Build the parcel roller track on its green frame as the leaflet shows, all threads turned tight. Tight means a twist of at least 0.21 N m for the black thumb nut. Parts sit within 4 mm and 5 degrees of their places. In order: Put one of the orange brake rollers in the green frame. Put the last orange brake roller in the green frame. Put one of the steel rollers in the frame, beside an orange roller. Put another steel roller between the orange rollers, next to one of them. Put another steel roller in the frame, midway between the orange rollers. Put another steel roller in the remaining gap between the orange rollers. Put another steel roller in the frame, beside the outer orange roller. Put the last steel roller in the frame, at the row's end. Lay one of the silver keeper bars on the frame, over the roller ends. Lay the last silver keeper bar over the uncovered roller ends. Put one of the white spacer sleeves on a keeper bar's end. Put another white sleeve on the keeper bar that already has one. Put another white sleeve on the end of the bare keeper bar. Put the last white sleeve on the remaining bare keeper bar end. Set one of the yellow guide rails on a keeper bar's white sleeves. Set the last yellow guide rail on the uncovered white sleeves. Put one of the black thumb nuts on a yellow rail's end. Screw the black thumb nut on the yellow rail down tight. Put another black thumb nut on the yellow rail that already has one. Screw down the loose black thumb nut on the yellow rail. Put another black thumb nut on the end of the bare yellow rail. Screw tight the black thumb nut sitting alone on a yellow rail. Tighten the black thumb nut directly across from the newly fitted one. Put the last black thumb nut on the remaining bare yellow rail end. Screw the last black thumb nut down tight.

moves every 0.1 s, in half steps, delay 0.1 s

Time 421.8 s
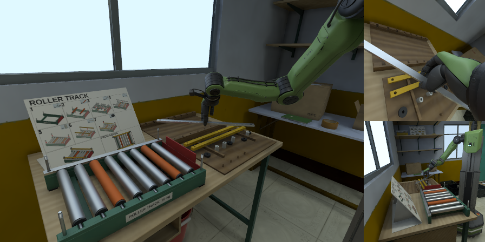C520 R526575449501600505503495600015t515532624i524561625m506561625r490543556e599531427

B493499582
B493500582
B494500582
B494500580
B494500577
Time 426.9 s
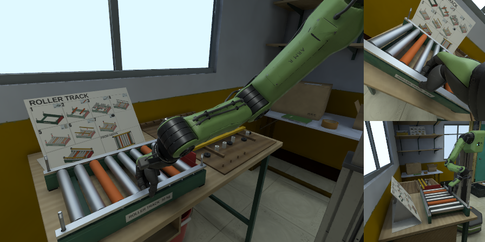C520 R481592356501600498436502577016t515531624i524561625m506561625r490543556e553535385

Rt500498500i500504500m500503500
Rt500497500i500505500m500504500
Rt500496500i500507500m500505500r500498504
Ri500506500r500499505
Rr500499505
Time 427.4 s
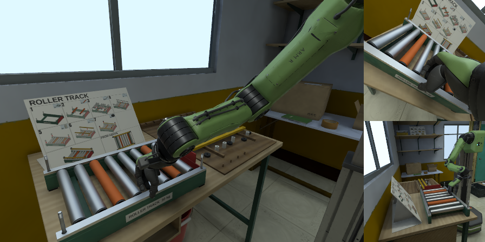C520 R481592355501600498436502577025t515527625i524567625m506567625r490543557e553535385

Ri500501500m500501500r500499505
Rr500499505
hold
Ri500499500
hold
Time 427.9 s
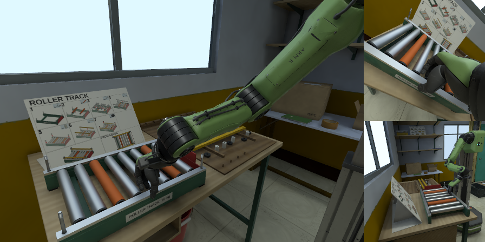C520 R481592356501600498436502577029t515525625i524570625m506569625r490541566e553535385

Ri500499500r500499500
hold
R500492500
R500482500503500501500
R500476500
R502478499501500502500
R500486500501500502500
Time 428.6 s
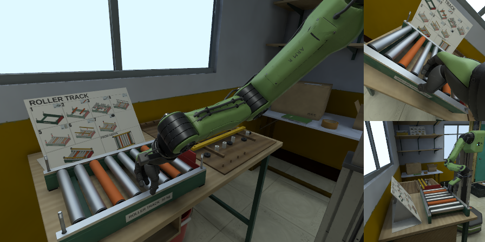C520 R481588355500600500436500577029t515525625i524569625m506569625r490540566e553534386

R500494500
hold
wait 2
Rt500496501i500505502m500496498
Rt500485502i498517503m499483486
Rt500472501i495527501m499476469
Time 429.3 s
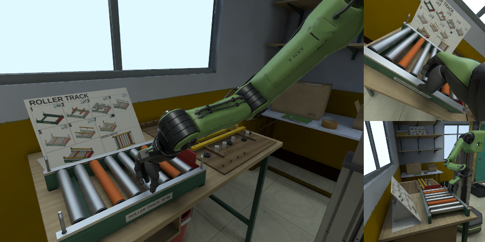C520 R481587356500600500436500577030t515524625i524571626m506568625r490540566e552534386

Rt500469498i495528497m500482459
Rt500478496i494518495m501493467
Rm501498485
Rt500496499m500499494
Rm500500497
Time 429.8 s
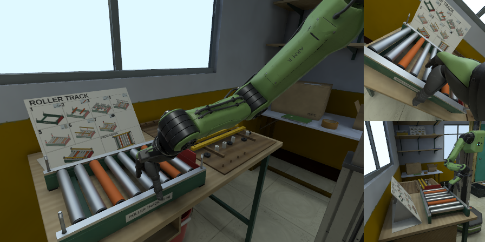C520 R481587355500600500436500577069t515489623i516602625m506543577r490540566e552534386

R500498500t500504501i499497500
R500482500503500501500t500512501i499489500m500501499
R500466500504500503500t500512501
R501456497505500504500t500513500i500494499
R502454499505500504500t500512500i500491499
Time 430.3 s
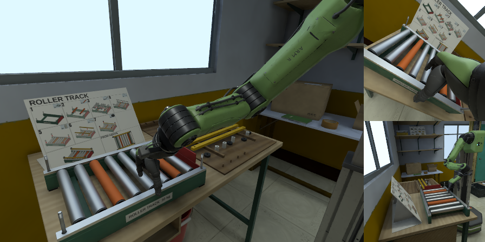C520 R481583356499600502436498577054t515498624i515591626m506544574r490540566e552533387

R500470500t500512500i500489500
Rt500512500i500489500
Rt500511500i500488500
Rt500509500i500495500
Rt500507500i500494500
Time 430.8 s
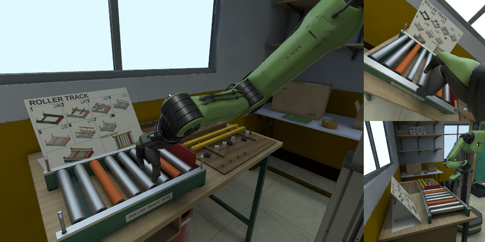C520 R481577356497600504436495577028t515517624i515576626m506544574r490540566e550531388

Rt500502500
Rt500499500i500498500
Rt501506499i501492499m500500499
Rt500503499i500496499m501500500 B502500496
Rt501509498i501491498m500500498r500501498 B505500488
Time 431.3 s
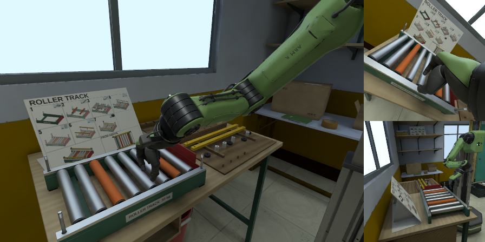C520 R481577356497600504436495577019t515523624i515570625m506543574r490540566e550531388

Rt499498501i499503501m500500501r500500501 B509500479
R500500500r500500501 B513500471
Ri499505501 B516499463
Rt500499500 B519499455
B522499448
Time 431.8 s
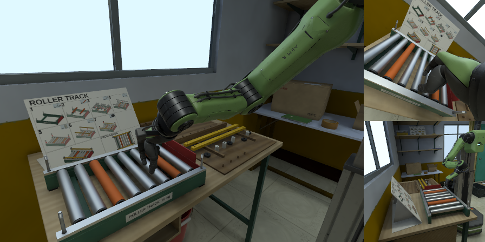C520 R479577365497600504443495582017t515524625i515569626m506543574r490540566e551531392

R501500502 B525499443
B528498437
B530498431
B532498427
R500500500500500500500 B533498424
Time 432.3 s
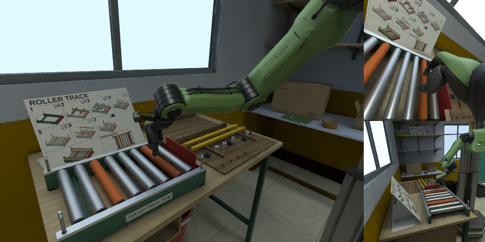C520 R479577391498600505463495593018t515524624i515569626m506543575r490540566e555531401

R501500502 B534497421
B535497419
B536497419
B536497420
B536497419
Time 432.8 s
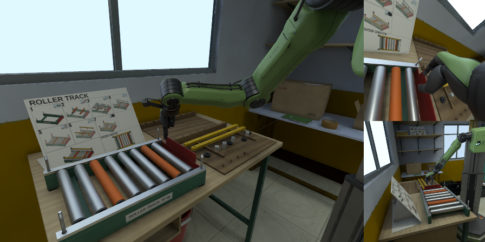C520 R488577423499600505492495600018t515524624i515569626m506543575r490540566e563531410

B535497422
B533497424
R500500500 B532497427
B530498432
B528498438
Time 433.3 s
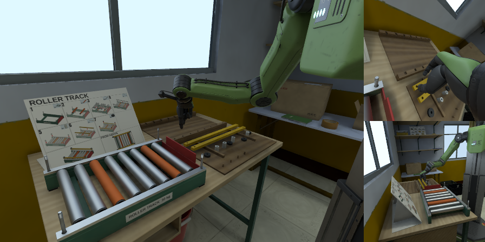C520 R505577452501600505522495597018t515524624i515569626m506543575r490540566e574531416

B526498442
B523498448
B519499456
B516499463
B513499470
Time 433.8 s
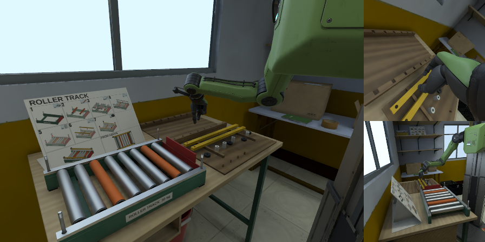C520 R522577468502600505542495591018t515524624i515569626m506543575r490540566e581531419

R499498498 B510499477
B506499486
B502499494
hold
hold
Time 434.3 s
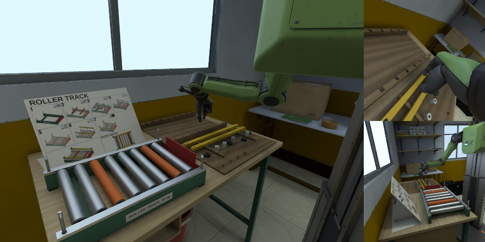C520 R528577472502600504548495587018t515524624i515569626m506543575r490540566e584531420

R504508500502490499500 B500500500
R509516500502480499500
R513522500504474498500
R517522498504468498500
R520524494503466496500
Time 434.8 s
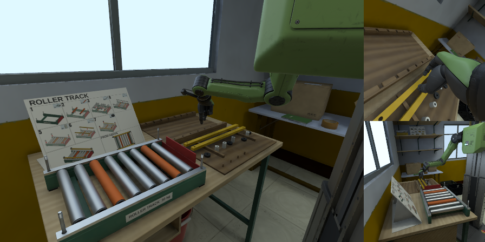C520 R530580472502600506537493593018t515524624i515569626m506543575r490540566e589530419

R519522492503466496500
R516522492501466497500
R514520488501466497500
R513518486502466499500
R514518484499466498500
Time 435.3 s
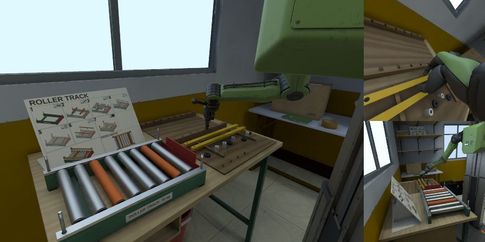C520 R535586471503600509506491599018t515524624i515569626m506543575r490540566e601524418

R515518481499466498500
R513516477499466498500
R512514476497466499500
R513514473497466499500
R514514470496466497500
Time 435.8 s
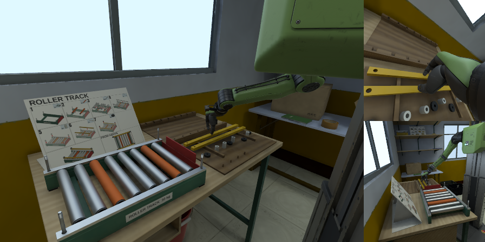C520 R538590466502600509473491596018t515524624i515569626m506543575r490540566e611516419

R514512467495466498500
R514512463495466498500
R514512463493468499500
R515510460493468499500
R517508459493468499500
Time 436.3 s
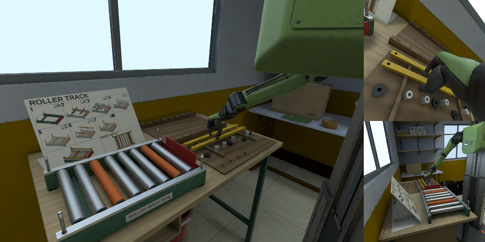C520 R542594457501600506444496583018t515524624i515570626m506543575r490540566e618508421

R514506463491472500500
R512502471494480501500
R508500485496490500500
R503500494
hold
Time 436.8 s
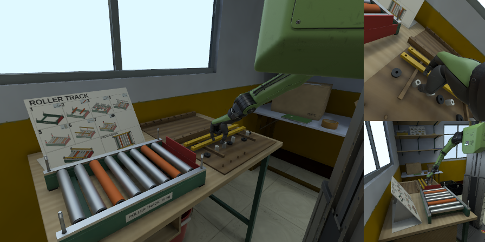C520 R545595448500600500427500569018t515524624i515570626m506543575r490540566e620501423

R500500500500500500500
hold
R501504502500504500500
R501508502500510500500
R500510500500514500500
R499514498500516500500
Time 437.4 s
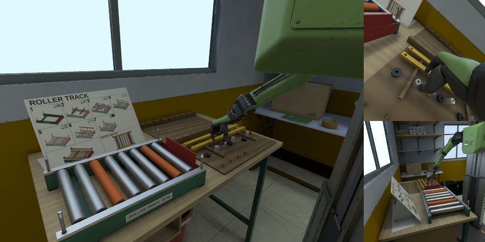C520 R545596448500600500430500571018t515524624i515570626m506543575r490540566e621502422

R500522500502516499500
R500528500502514499500
R500528500500510500500
R499524498
R499514498
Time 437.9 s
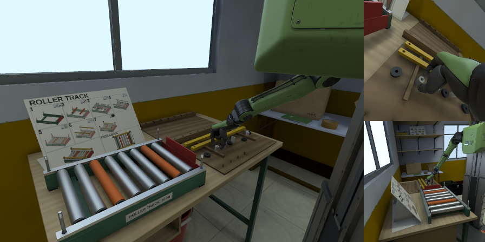C520 R546602448500600500440500580018t515524624i515570626m506543575r490540566e620513413

hold
hold
Rt500505500i500495500
Ri500494500
Rt500505500i500494500
R500500500t500505500i500494500
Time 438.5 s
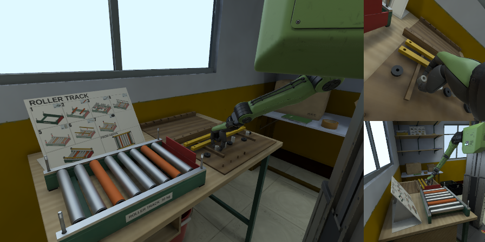C520 R545604448500600500440500580012t515527624i515566626m506543575r490540566e620515412

Rt500504500i501494500
Rt500504500i501493500
Rt500503499i501495498m500500499
Rt501508498i501492497m500500497r500500498
Rt501511496i501491496r500500497
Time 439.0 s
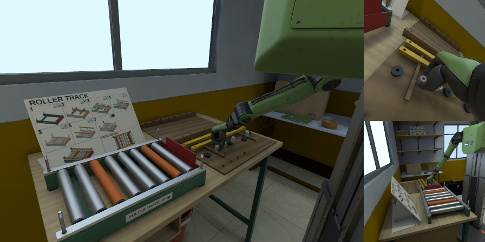C520 R545604448500600500440500580006t515530625i516560626m506543574r490540566e620515412

Rm500500497r500500497
Rt501512497i502490497m500500497r500500497
Rt501511497i502489497m500500497r500500497
Rm500500497r500500497
R500496500i502488496m500500497r500500497
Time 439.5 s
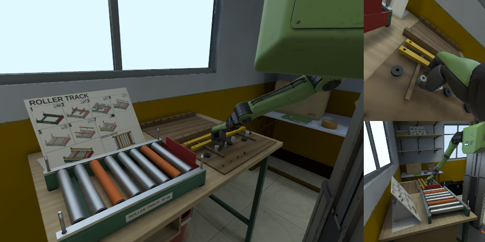C520 R546604448500600500440500580005t515532624i516560626m506544570r490540561e620515412

R500480500500498500500t501511497m500500497r500501497
R496466502502494499500m500500497
R475462513506492499500
R450466522512494501500m500500497r500501498
R430472526514502501500
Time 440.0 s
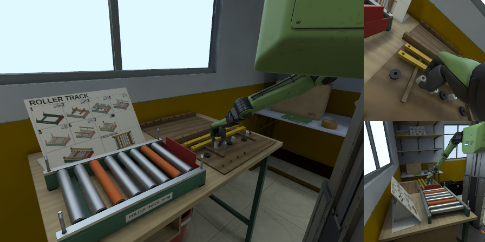C520 R543598449500600502437498578005t515532624i516559626m507544565r490541558e620510417

R413476524512510501500
R405476517509514500500
R403474509504512500500
R405472501502508499500
R409468494497506499500
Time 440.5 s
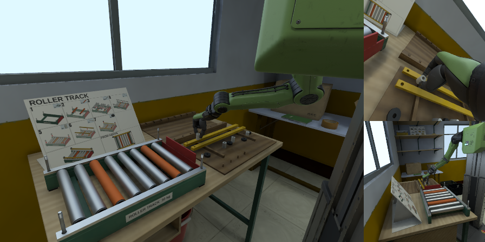C520 R521591455500599511443491582005t515532624i516559626m507544563r490542556e605529410

R410466489496502500500
R412462483494500501500
R414458478494498501500
R416456474493496499500
R421456472491494500500
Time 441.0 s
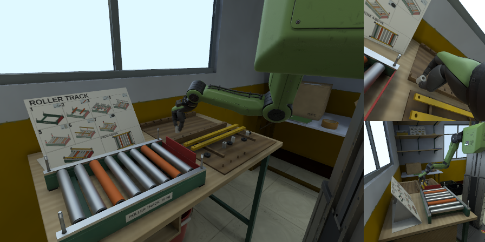C520 R496581451501600507445494583005t515532624i516559626m507544563r490542556e580542404

R426454471492494502500
R440460473494492501500
R455468479496494500500t502512497m500501500r500501500
R476482488496496502500
R490494494
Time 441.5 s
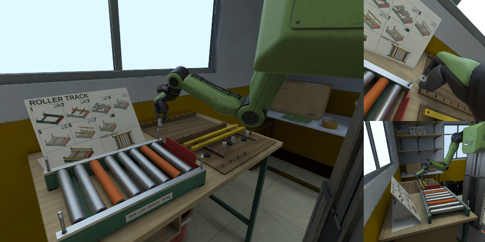C520 R478570443500600501440500580005t515532624i516559626m507544563r490542556e560544401

hold
hold
hold
R498510501
R498520501499498498500
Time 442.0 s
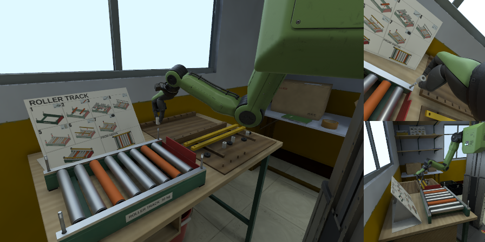C520 R477570443500600500439500580005t516532624i516559626m507545563r490543556e559544400

R498524501
R498522501500498500500
R500520500500498500500
R502514499500498500500
R502510499
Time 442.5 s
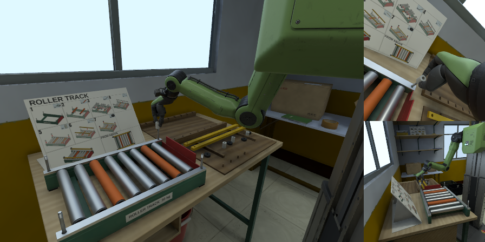C520 R476575443500600500438500578005t516532624i516559626m507545563r490543556e559545399

hold
hold
hold
hold
hold
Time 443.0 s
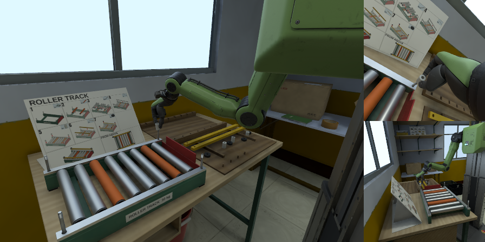C520 R477577443500600500438501578004t516533624i516559625m507545563r490543556e560545399

R500510500500498500500
R500520500
R500530500500498500500
R498534501500496500500
R497534499
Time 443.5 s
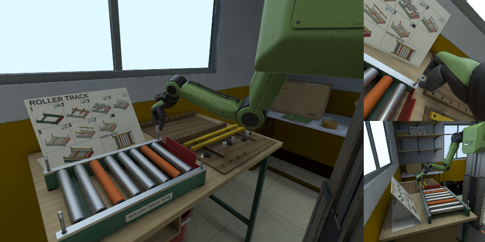C520 R477580443501600500437501577005t515533624i516559625m507545563r490543556e560545398

R497534499500498500500
R497528499500498500500t503511497i501489497
R499520498500498500500
R499512498
hold
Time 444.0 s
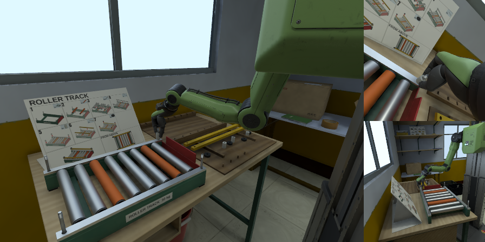C520 R477588443501600499435501576005t515532624i516559626m507545563r490543556e561546396

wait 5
Rt502510497i501491497
Rt501504499i500496499
Rt500499500i500501500
Rt500498500i500502500
Rt501497500i500503500
R500500500t501497500i500504500
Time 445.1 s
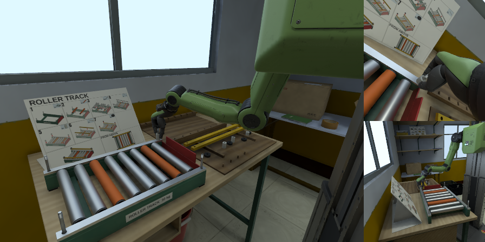C520 R477589443501600499434501575008t515530625i515561626m507545563r490543556e561546396

Rt500494500i499507500m500498503r500499504
Rt499497500m500498505r500497506
Rm500499507r500497507
Rr500499505
Rr500500504
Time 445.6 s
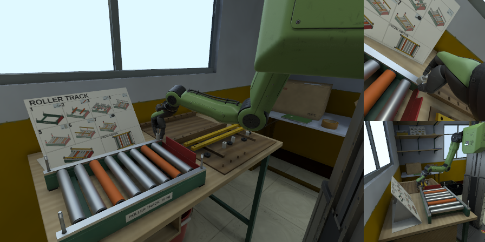C520 R477589443501600499434501576016t515525625i515568626m507543568r490540562e561546396

Rm500500502
Rm499500502
Rm499500502
Rm500500502
R500498500
R500484500500502500500m500501502
R498466501500504500500t500499500i500500499
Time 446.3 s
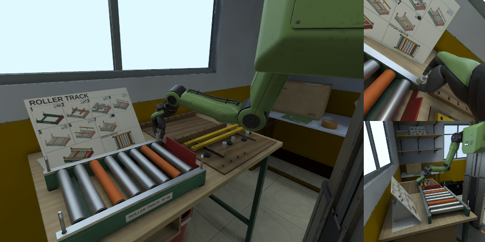C520 R477589443501600499434501576016t515525625i515569626m506543573r490540566e561546396

R498444501500506500500i500501500
R496430502500508500500i500501500
R487434518500508500500t500499500
R475452538502510499500
R466490555500508500500
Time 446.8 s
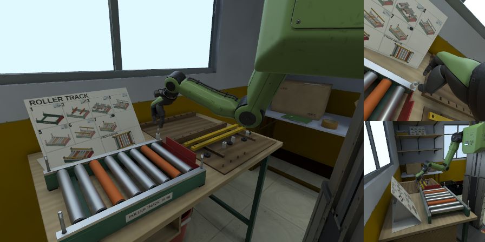C520 R476574445500600500439501579018t515524625i515570626m506544574r490540566e558544400

R461528564500504500500
R464548564500502500500
R470550563501502502500
R477550560501504502500
R483550557
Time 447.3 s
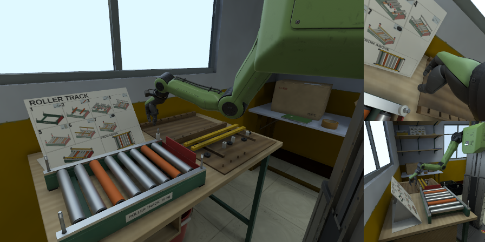C520 R466580460501600500443501582018t515524625i515570626m506544574r490540566e545539407

R487548552501502502500
R491546548501502502500
R496540539501502502500
R499530528
R501516515
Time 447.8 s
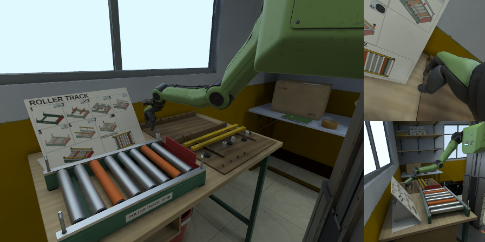C520 R462593473500600499445501584018t515524625i515570626m506544574r490540566e536533412

R501506506
hold
hold
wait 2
R503500501
hold
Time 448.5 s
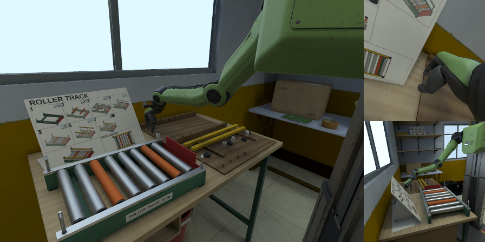C520 R462595475500600500446500584018t515524625i515570626m506544574r490540566e534531413

hold
hold
B498500499
B491500496
B479500490
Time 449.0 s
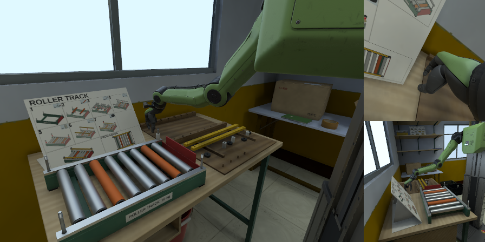C520 R463596476500600500446500584018t515524625i515570626m506544574r490540566e535531413

B467500484
B456501479
B447501475
R504498500 B441501473
B437502472
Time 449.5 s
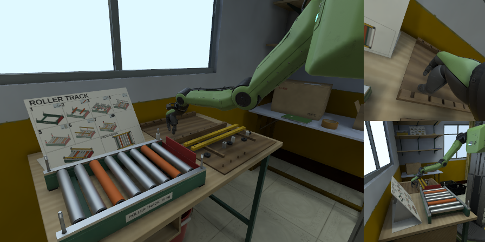C520 R494596472500600500452500588018t515524625i515570626m506544574r490540566e557531406

B436502470
B437502473
R499500498500500500500 B441501474
R497500499 B448501477
B456501480
